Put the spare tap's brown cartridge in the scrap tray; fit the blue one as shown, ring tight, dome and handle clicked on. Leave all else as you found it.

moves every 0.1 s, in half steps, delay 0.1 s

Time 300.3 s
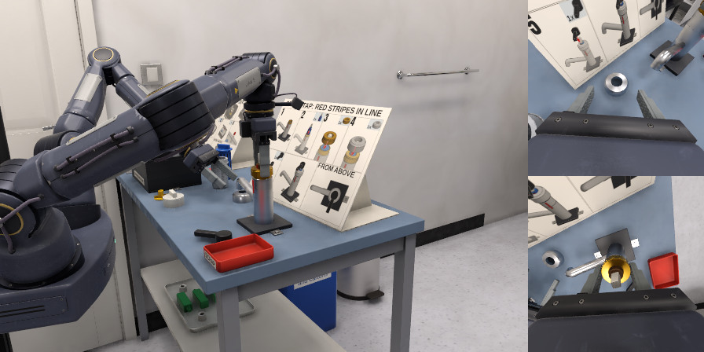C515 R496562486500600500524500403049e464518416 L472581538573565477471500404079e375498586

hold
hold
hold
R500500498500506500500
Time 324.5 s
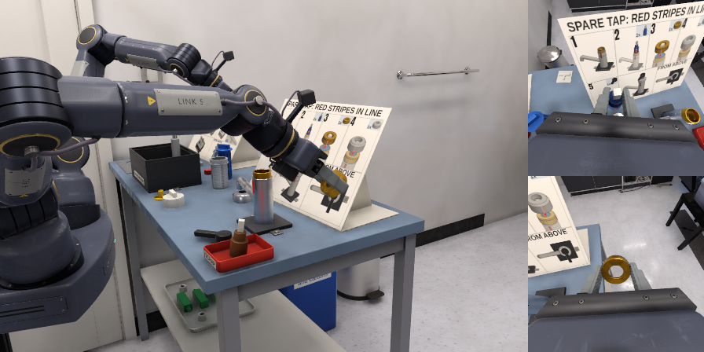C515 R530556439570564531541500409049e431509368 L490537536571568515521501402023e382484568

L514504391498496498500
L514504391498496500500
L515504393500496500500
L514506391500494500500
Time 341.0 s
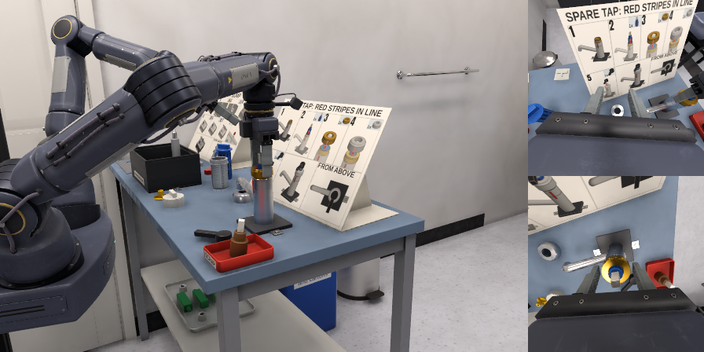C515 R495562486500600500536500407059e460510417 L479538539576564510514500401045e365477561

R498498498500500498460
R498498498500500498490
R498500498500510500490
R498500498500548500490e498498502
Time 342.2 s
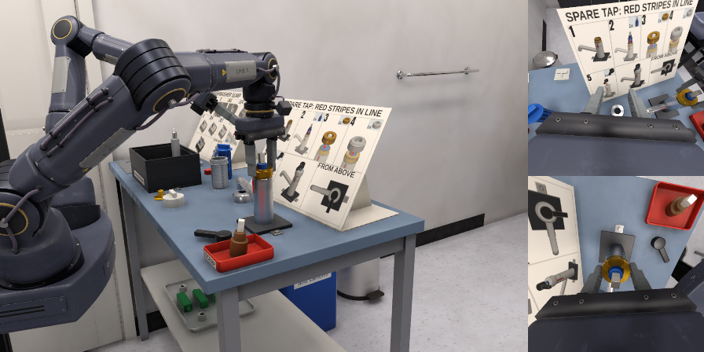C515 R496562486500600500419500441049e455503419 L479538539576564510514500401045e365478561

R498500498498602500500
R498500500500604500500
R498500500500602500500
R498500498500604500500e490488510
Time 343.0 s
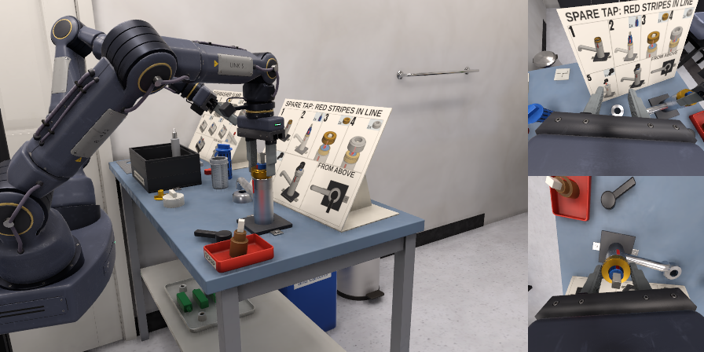C515 R495562486500600500439500579049e449496423 L479538539576564510514500401045e365478561

R498500498500602500500e492490512
R498500498500602500500
R498500498500602500500
R498500498500604500500
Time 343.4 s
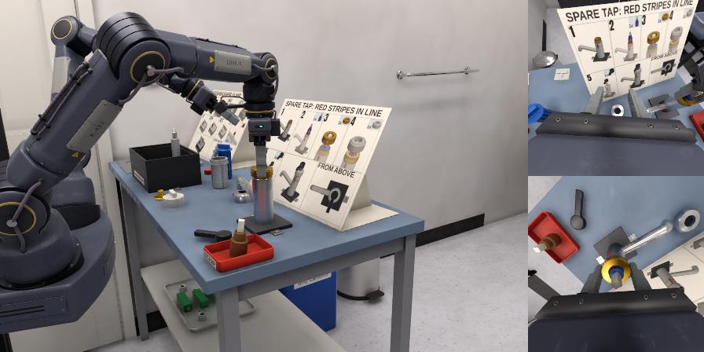C515 R495562486500600500511500599049e447493425 L479538539576564510514500401045e365478561

R498500498500600500500
R498500498500600500500e493492514
R498500498500602500500
R498500498500604500500
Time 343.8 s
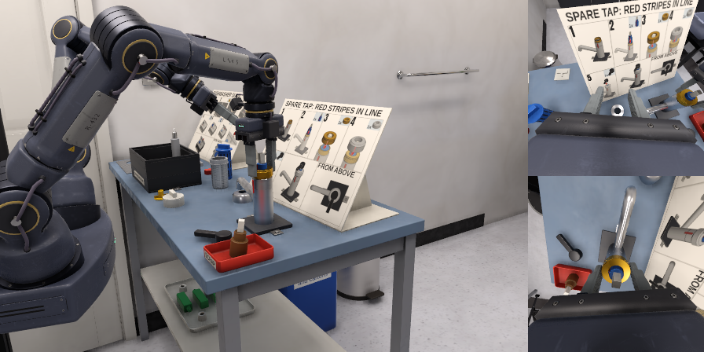C515 R496562486500600500577500564049e444490428 L479538539576564510514500401045e365478561

R498500498500592500500
R498500498500556500500
hold
R498500498500502500500
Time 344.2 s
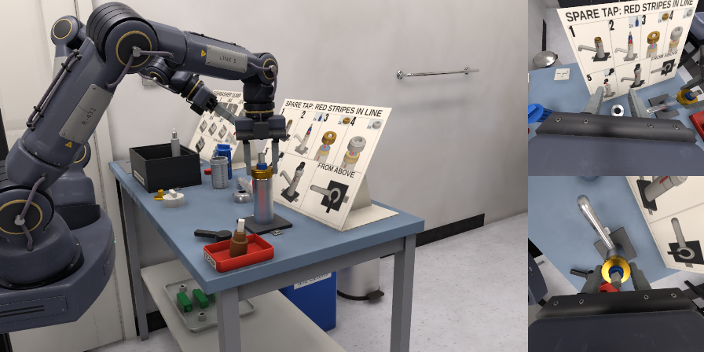C515 R496562486500600500600500505049e441488431 L479539539576564510514500401045e365478561

hold
R498500498500500500510
hold
hold
hold
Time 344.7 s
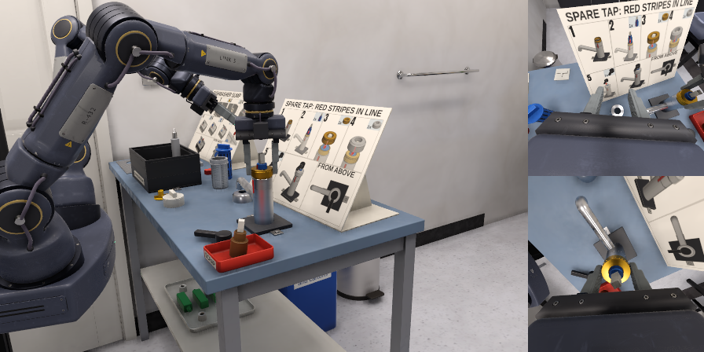C515 R495562486500600500600500505052e441488431 L479538539576564510514500401045e365478561

hold
R500498500500500500500
R500498500500490500500
R498498498500450500500e512510489
R498498498500410500500
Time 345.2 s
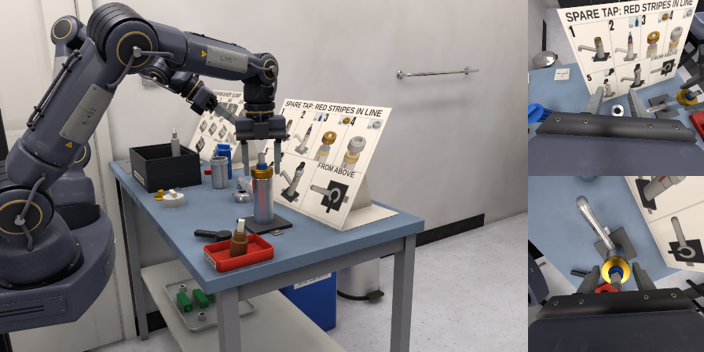C515 R496562486500600500600500508059e441488431 L479538539576564510514500401045e365478561

R498498498500392500500
R498498498500388500500
R498498498500388500500
R498498498500390500500e519516484
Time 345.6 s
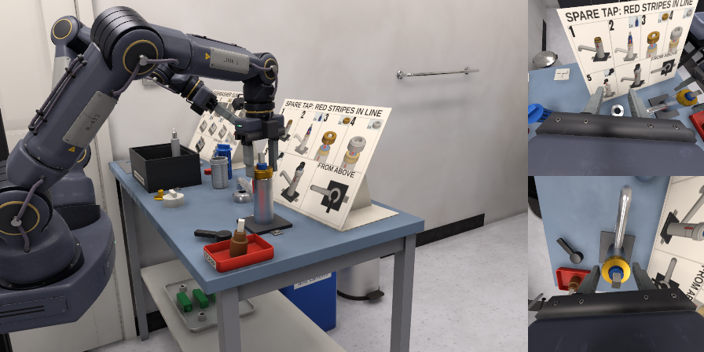C515 R495562486500600500568500573059e444491428 L479538539576564510513500401045e365478561

R500500498500390500500
R500500498500392500500
R498498500500390500500
R498498500500388500500
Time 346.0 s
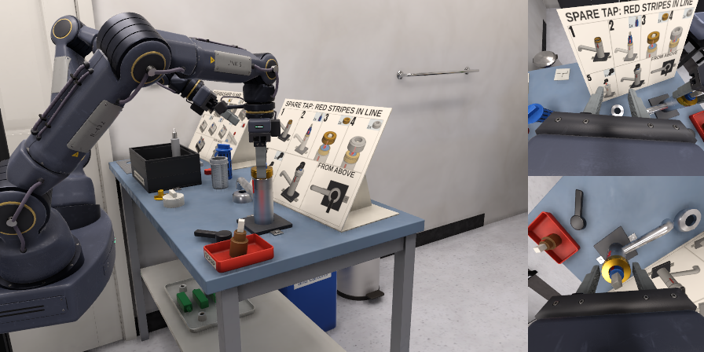C515 R496562486500600500492500600059e448494425 L479538539576564510514500401045e365478561

R498500498500392500500e518520488
R498500498500390500500
R498500498500388500500
R498498498500390500500
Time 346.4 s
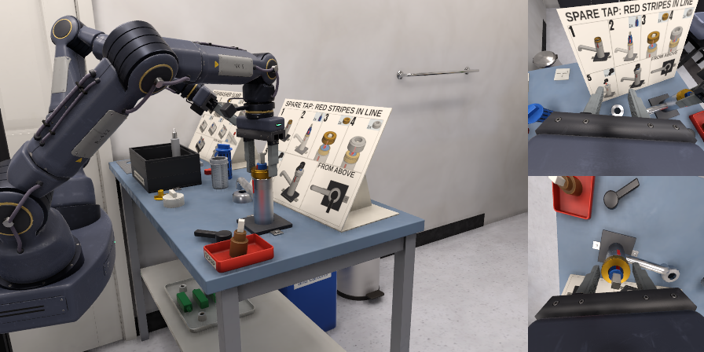C515 R495562486500600500420500561059e451497422 L479539539576564510513500401045e365478561

R498498498500390500500e518522490
R498498500500392500500
R500500498500390500500
R498500498500388500500
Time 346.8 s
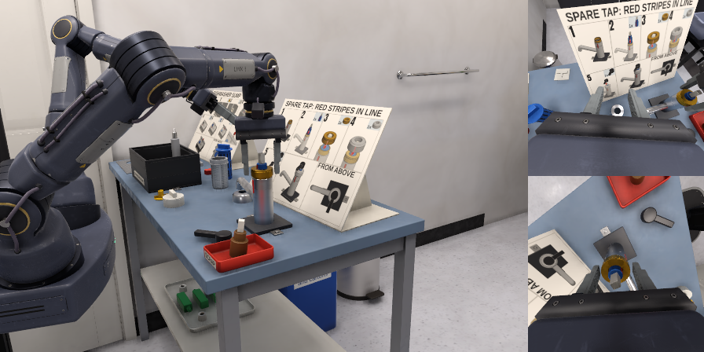C515 R495562486500600500404500473059e454502419 L479538539576564510514500401045e365478561

R498498500500388500500e517524492
R498498500500388500500
R500500498500390500500
R498498498500390500500
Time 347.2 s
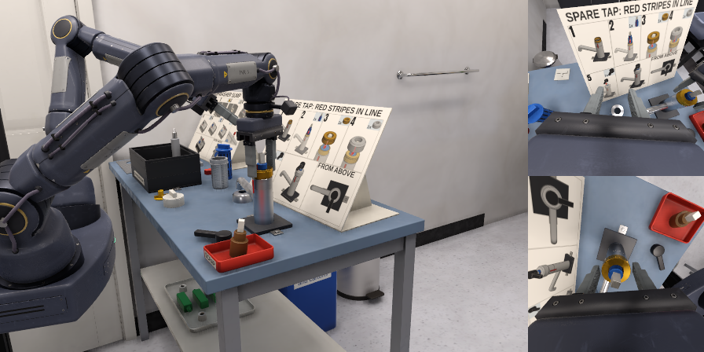C515 R496562486500600500447500415059e457505418 L479538539576564510514500401045e365478561

R498498498500388500500e515524495
R498498500500400500500
R498500500502440500500
hold
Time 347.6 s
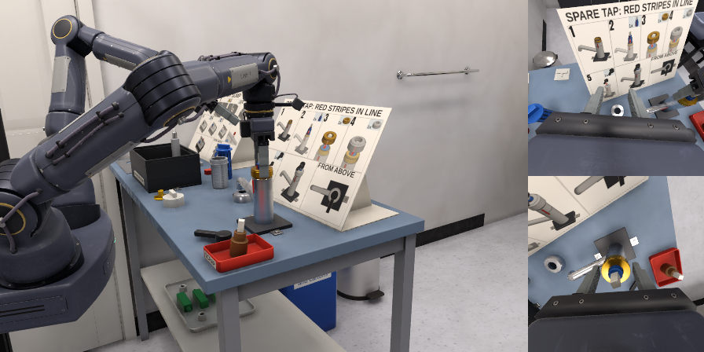C515 R496562486500600500529500404059e460510417 L479538539576564510514500401045e365477561

R498498498500498500500
hold
R498498498500500500460
R498500498500500500460
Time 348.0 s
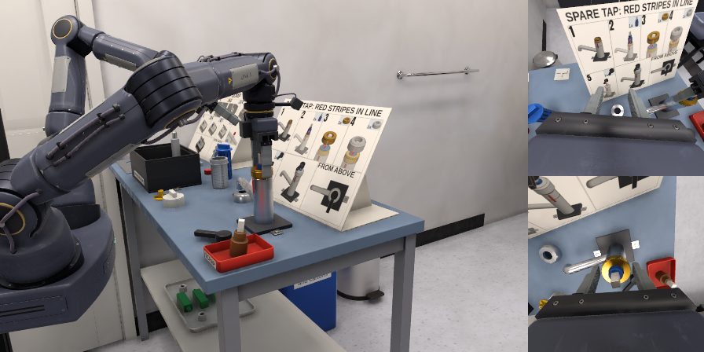C515 R495562486500600500533500405059e460510417 L479538539576564510514500401045e365477561

R498498498500500500460
hold
hold
R498500500500500500460
R500500500500510500490
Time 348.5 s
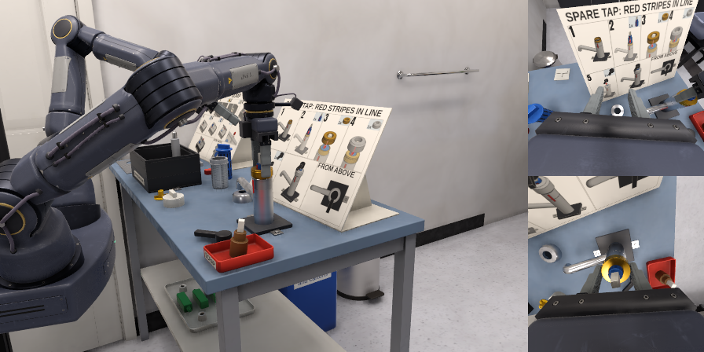C515 R495562486500600500533500405050e460510416 L479538539576564510514500401045e365477561

R500500500500548500490
R500500500500584500490
R500500498500602500500e491486504
R500500498500604500500
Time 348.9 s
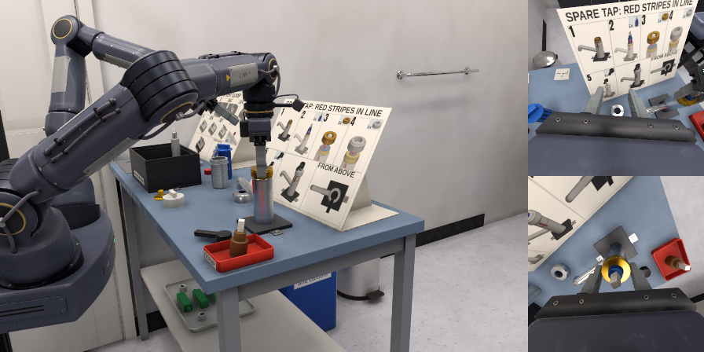C515 R495562486500600500491500400050e458508417 L479538539576564510514500401045e365477561

R500500498500604500500
R500500498498602500500e489484508
R498500498498602500500
R498500498498604500500
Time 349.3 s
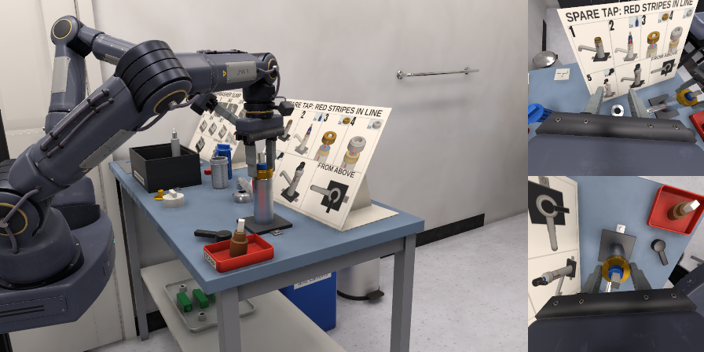C515 R495562486500600501418500443050e455503419 L479538539576564510514500401045e365478561

R498500498498602500500e492488510
R498500498498602500500
R498500498498602500500
R498500498498604500500
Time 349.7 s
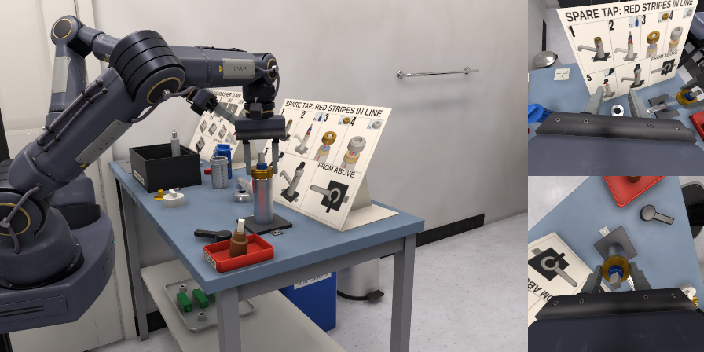C515 R496562486500600500402500517050e453499421 L479538539576564510514500401045e365478561

R498500498500602500500
R498500498500602500500e491490508
R498500498500604500500
R498500498500604500500
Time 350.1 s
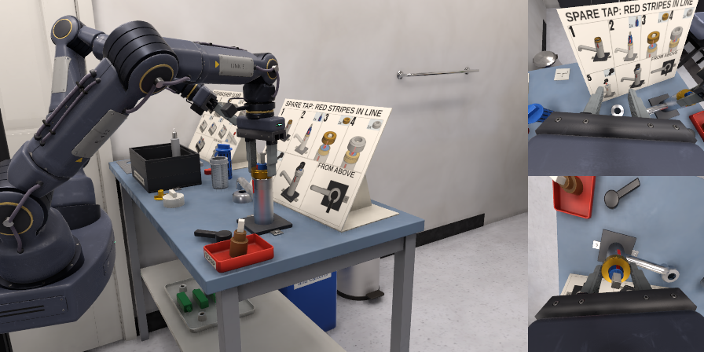C515 R496562486500600500433500575050e450497422 L479539539576564510514500401045e365478561

R498500498500604500500
R496500499500602500500
R496500499500604500500e490490510
R496500499500602500500
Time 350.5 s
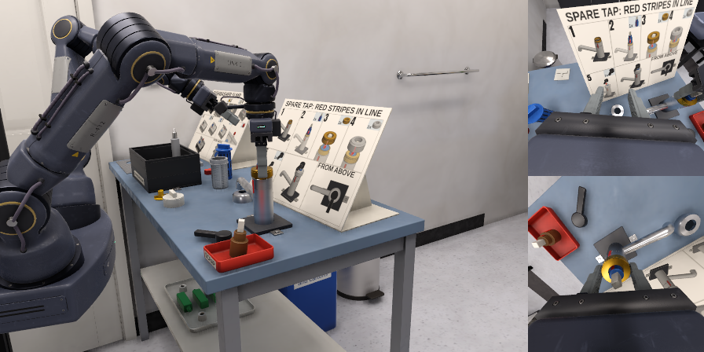C515 R496562486500600500515500599050e447493425 L479539539576564510514500401045e365478561

R496500499500602500500
R496500499500600500500
R496500501500600500500
R496500501500602500500
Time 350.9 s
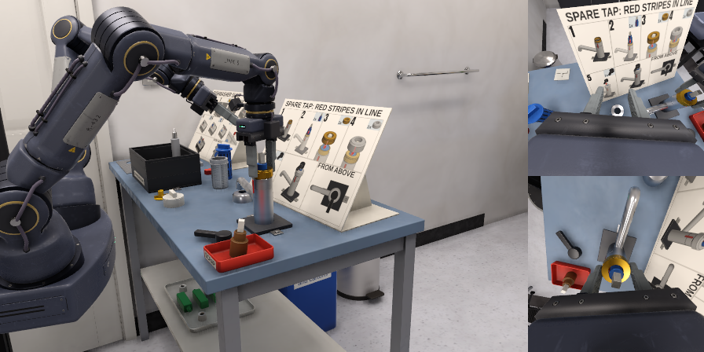C515 R496562486500600500579500561050e444490428 L479538539576564510514500401045e365478561

R496500501500604500500e493494514
R498500500500592500500
R498500500500556500500
hold
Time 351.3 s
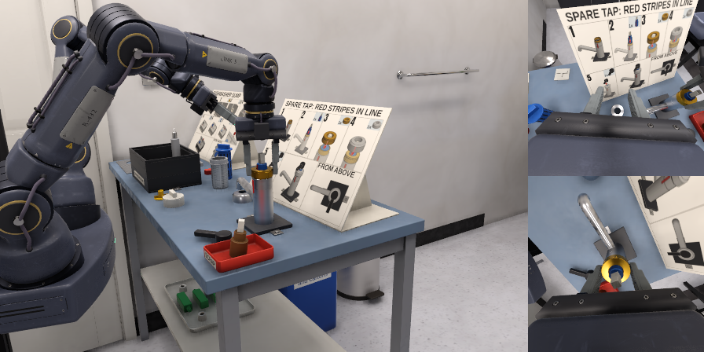C515 R496562486500600500600500505050e442489430 L479538539576564510514500401045e365478561

hold
R498500500500500500510
hold
hold
hold
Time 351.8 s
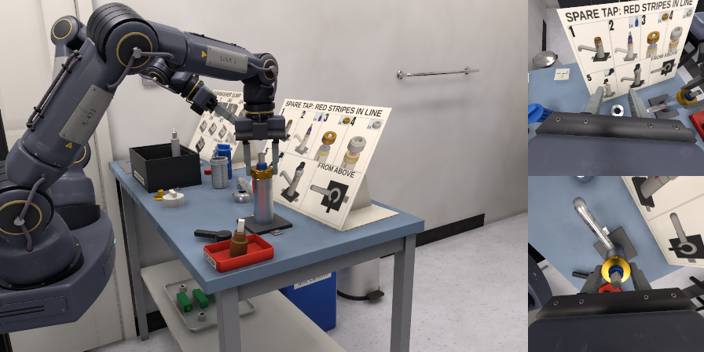C515 R495562486500600500600500501059e441488431 L479538539576564510514500401045e365478561

hold
R498498498500472500500
R498498498500430500500
R500498498500402500500
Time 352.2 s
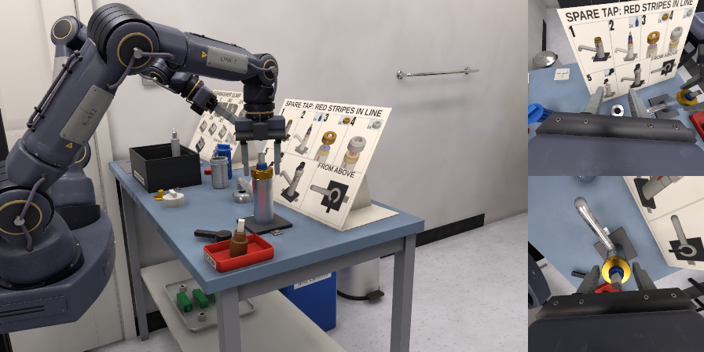C515 R495562486500600500599500516060e442489430 L479538539576564510514500401045e365478561

R498498498500394500500
R498498498500396500500e519514484
R498498498500394500500
R500500498500396500500
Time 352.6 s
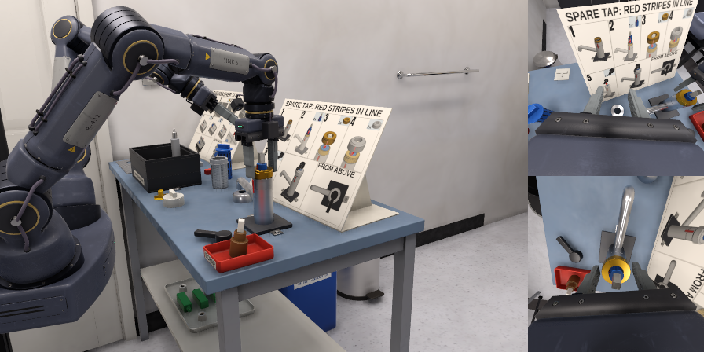C515 R495562486500600500559500581060e446491427 L479538539576564510514500401045e365477561

R498500498500392500500
R498500498500394500500
R498498498500396500500e518520486
R498498498500396500500
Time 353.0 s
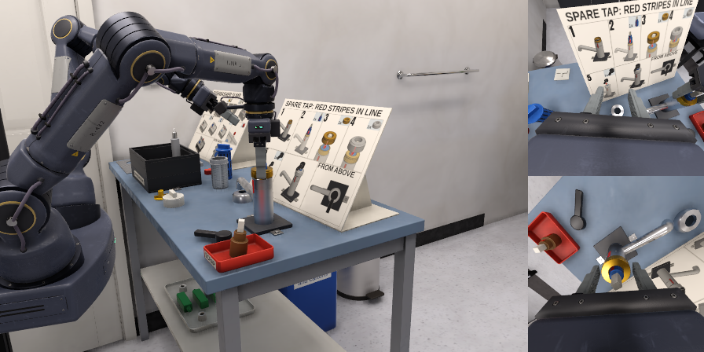C515 R495562486500600500492500600060e447493425 L479539539576564510513500401045e365477561

R500498500500396500500
R498498500500394500500
R498500498500394500500
R498500498500396500500
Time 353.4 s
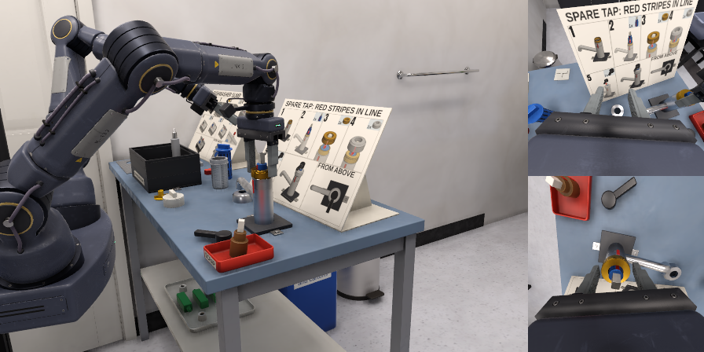C515 R495562486500600500424500564060e451497422 L479538539576564510514500401045e365478561

R498498498500396500500e518522490
R498498500500396500500
R500500498500394500500
R500500498500394500500
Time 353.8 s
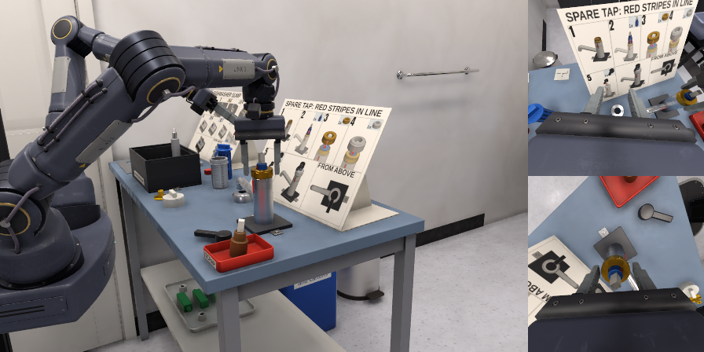C515 R495562486500600500402500481060e454502419 L479538539576564510514500401045e365478561

R498498498500396500500e515522493
R498498500500394500500
R498500500500394500500
R498498498500396500500
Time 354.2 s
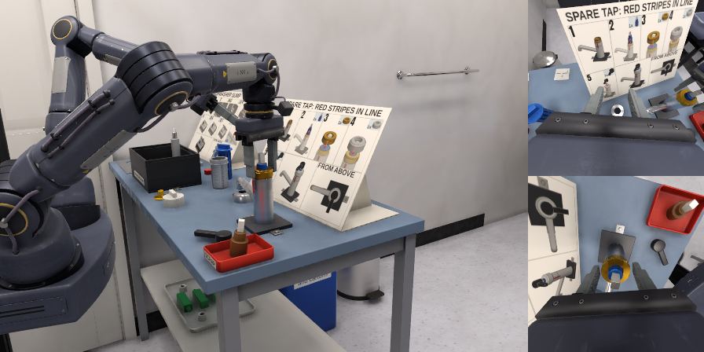C515 R496562486500600500444500417060e457506418 L479538539576564510513500401045e365478561

R498498498500396500500e515522493
R500500498502394500500
R498500498500394500500
R498500498500424500500
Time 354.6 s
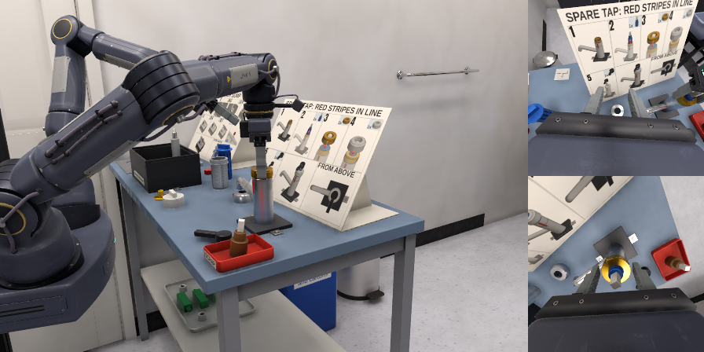C515 R496562486500600500511500401060e459509417 L479538539576564510514500401045e365477561

R498498500500464500500
hold
hold
R498498500500500500460
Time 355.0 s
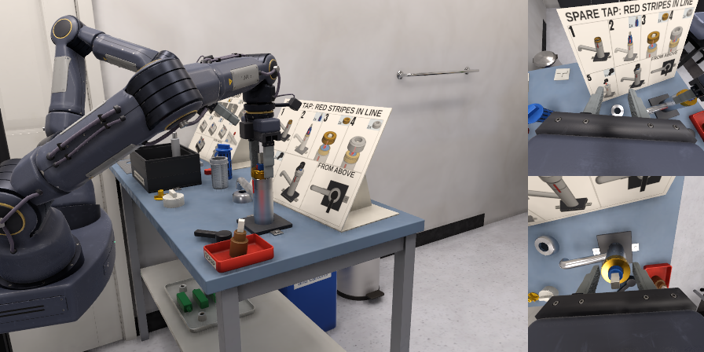C515 R496562486500600500544500410060e460510416 L479538539576564510514500401045e365478561

R498498500500500500460
R498498498500500500460
hold
R498498498500500500460
R498498498500500500490
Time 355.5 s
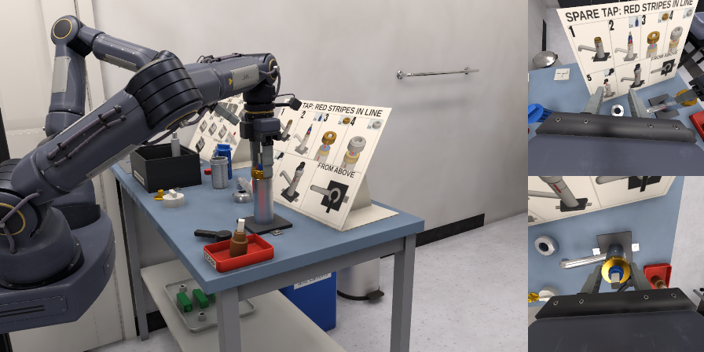C515 R496562486500600500544500410050e460510417 L479538539576564510514500401045e365478561

R498498498500502500490
R498498498500530500490
R498500498500572500500e496494501
R498500498500600500500
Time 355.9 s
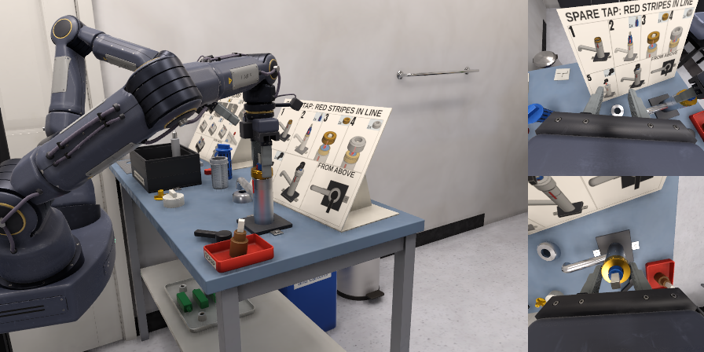C515 R496562486500600500520500402049e459509417 L479538539576564510514500401045e365477561

R498500498500608500500
R498500498500610500500
R498500498500610500500e489484506
R498500498500610500500
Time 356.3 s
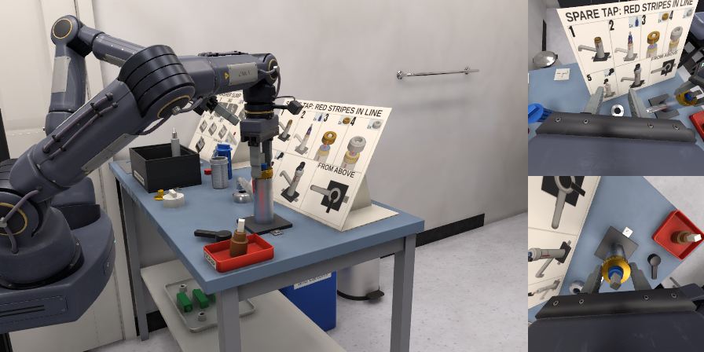C515 R496562486500600500442500418049e457505418 L479539539576564510514500401045e365478561

R498500498500610500500
R498500498500608500500e489484508
R498500498498610500500
R498500498498610500500
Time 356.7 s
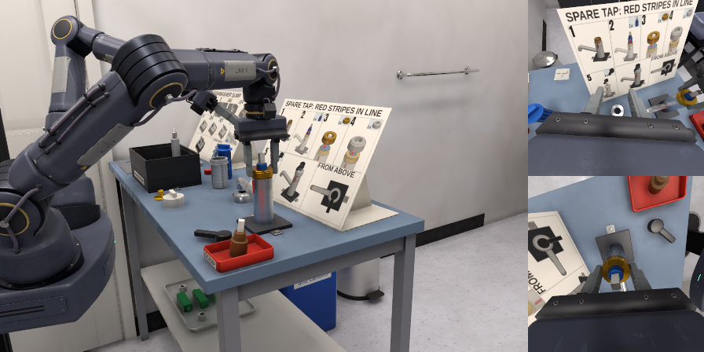C515 R496562486500600500401500487049e454501420 L479538539576564510514500401045e365478561

R498500500498612500500e490486510
R498500500500610500500
R498500500500610500500
R498500498500608500500
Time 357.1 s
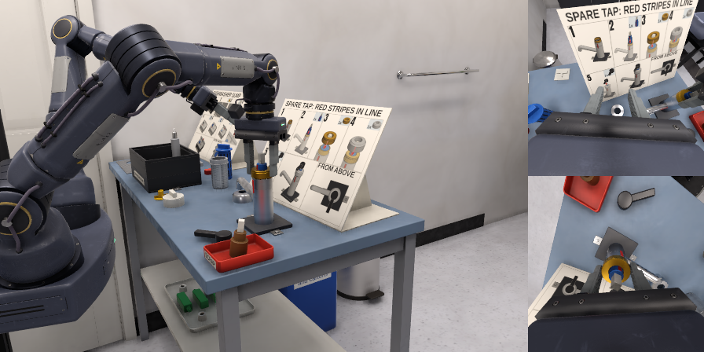C515 R495562486500600500424500565049e451497422 L479538539576564510514500401045e365477561

R498500498500608500500e488488513
R498500498498610500500
R498500498498612500500
R498500498498612500500
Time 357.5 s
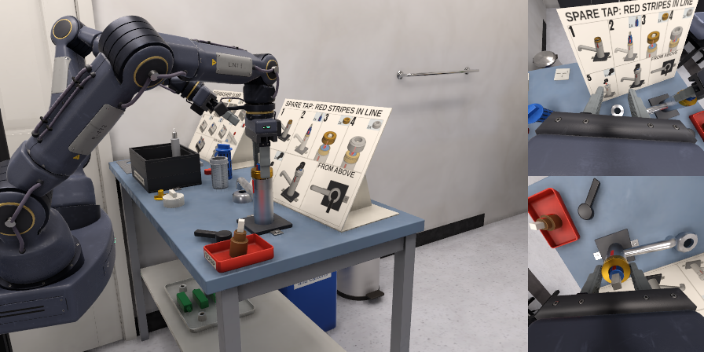C515 R495562486500600500496500600049e447494425 L479538539576564510514500401045e365478561

R498500498498608500500e490490512
R498500498498610500500
R498500498498610500500
R498500498498606500500
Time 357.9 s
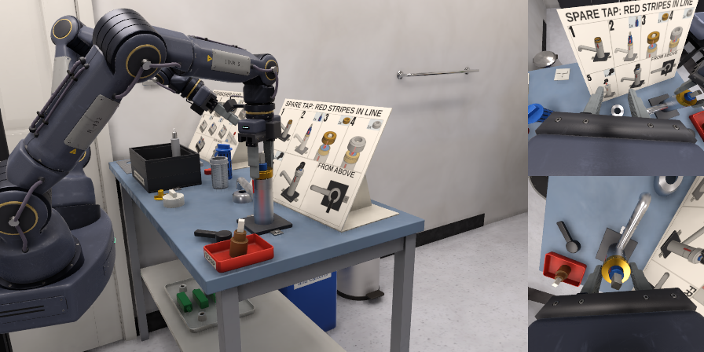C515 R495562486500600500568500573050e445491428 L479538539576564510514500401045e365478561

R500498498500600500500
R498498498498574500490
R498498498498544500490
R498498498500524500490
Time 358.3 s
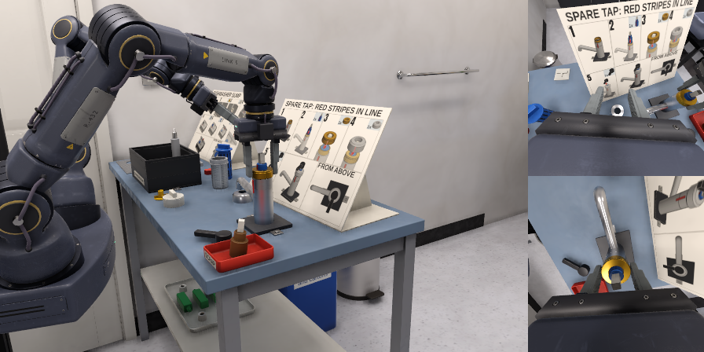C515 R495563486500600500596500529050e442489430 L479539539576564510514500401045e365478561

R498498498500518500500e504502499
R498498498500516500500
R498498498500516500500
R498498498500512500500
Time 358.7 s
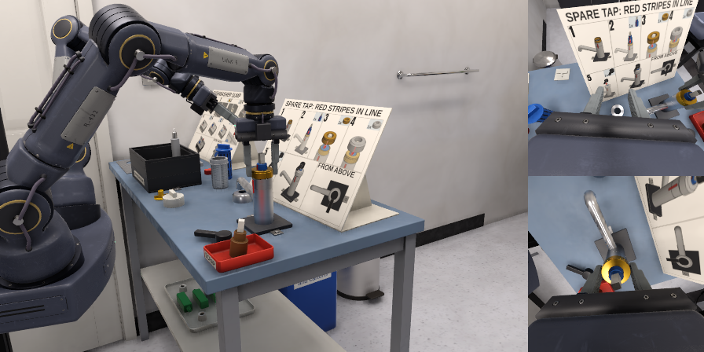C515 R496563486500600500599500517049e442489430 L479538539576564510514500401045e365477561

R498498498
hold
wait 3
R498498498500520500500
R498498498500534500500
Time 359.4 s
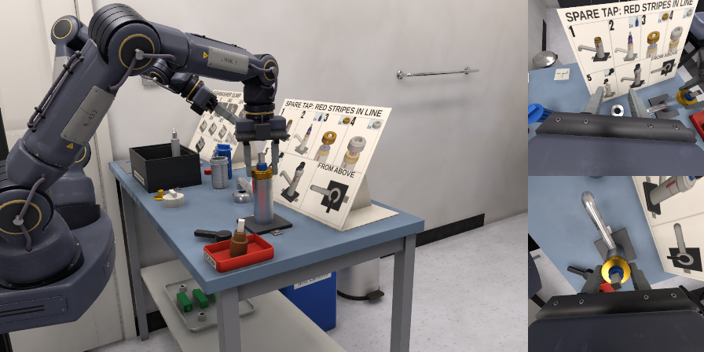C515 R496563486500600500599500516049e442489430 L479538539576564510514500401045e365478561

R498498498500534500500
R498498498500526500500
R498498498500516500500
hold
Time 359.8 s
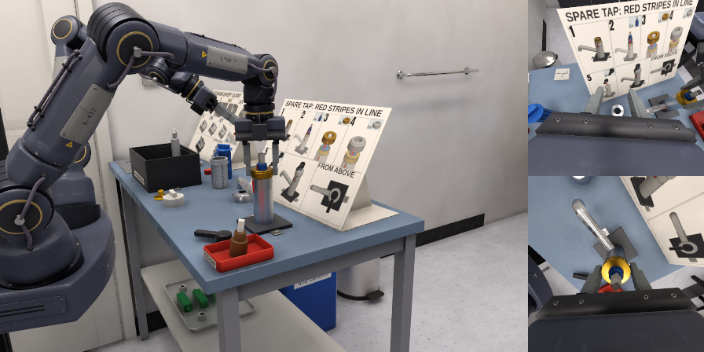C515 R496562486500600500600500497050e441488431 L479538539576564510514500401045e365478561

hold
R498498498500504500522 L498498498500500500538
hold
hold
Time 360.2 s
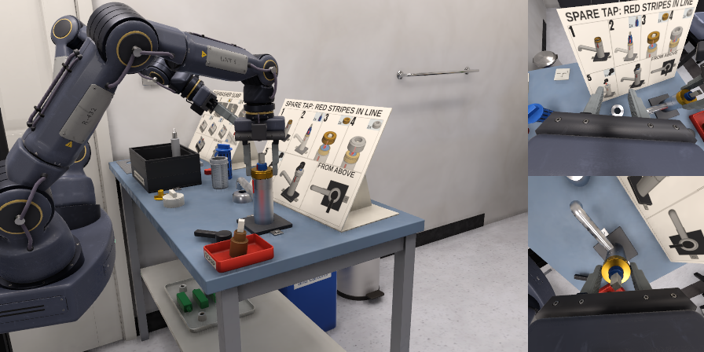C515 R496562486500600500600500495051e441488431 L479538539576564510514500401045e365477561

hold
hold
hold
R498496498 L498500500
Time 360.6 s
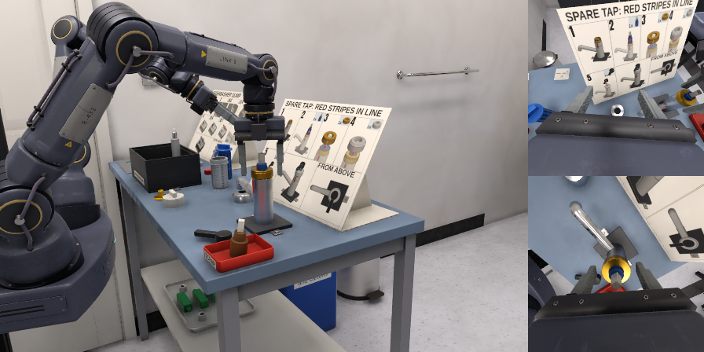C515 R495562486500600500600500493072e441488431 L479538539576564510514500401082e365478561

R498480498 L496516499500506500500
R498460498 L493538497500512502500
R498436498500498500500 L489566498500518502500
R500422498 L487590497500526502500
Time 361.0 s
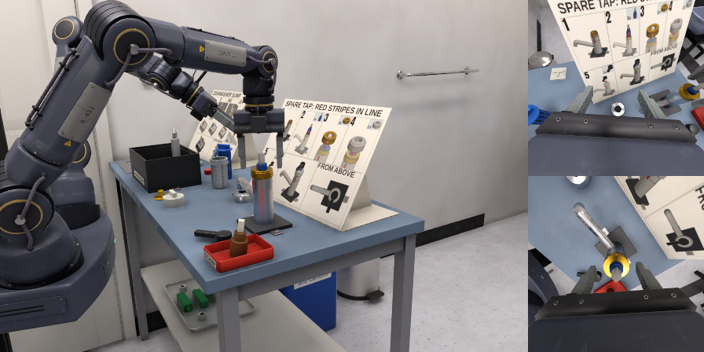C515 R495554486500600501600500494072e440487431 L478547539576565504505500400083e366479563

R505428493504502497500 L485604497500530502500
R509446486507508494500 L483608495499532504500e538540557
R517470474511516494500 L482602493499530504500e540554567
R523486465516522491500 L485594495500528502500
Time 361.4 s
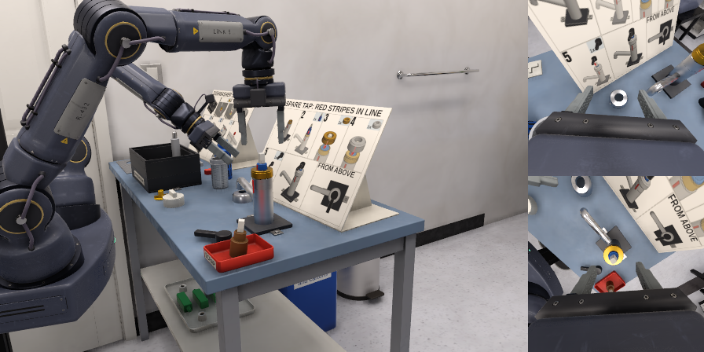C515 R498543483504600505599497488072e437484428 L475570538573567487482500402083e374487575

R528496459520526488500 L489570494500522502500
R530496455522528485500 L491546496500514502500
R532496455522528485500 L495522497
R534494454522528485500 L496508499500502500500
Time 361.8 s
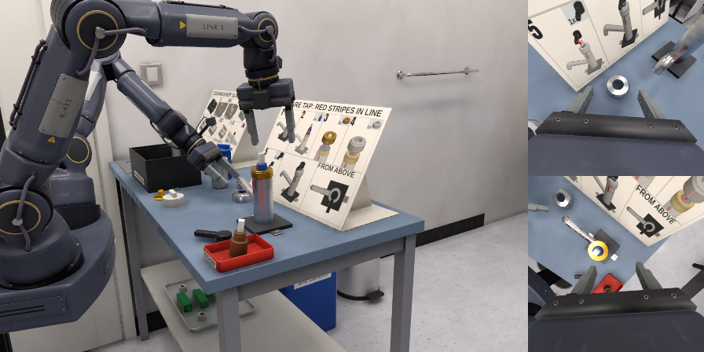C515 R505542474516597518594491467072e431481418 L473581538571567479471500404083e378496584

R534496454522530485500
R532496455520528486500
R531494453522530485500
R531494453522528485500e479496466
